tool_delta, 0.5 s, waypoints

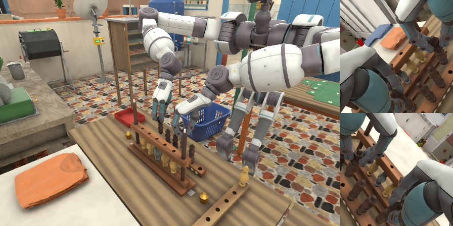R -41 462 791, -10 99 -6, -37 -9 -92, 11, tips 21 43 153, 34 73 155, 8 74 154. L 60 463 677, -7 99 -9, 96 9 27, 11, tips 21 -41 153, 33 -71 155, 9 -74 155. Base. Camera 623, 0 49 87, 100 0 0

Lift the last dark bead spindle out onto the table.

R504494537500500500489t502514496i498492497m500494498 L504505538500500500489t500492498i499505498m500505498 B500500500
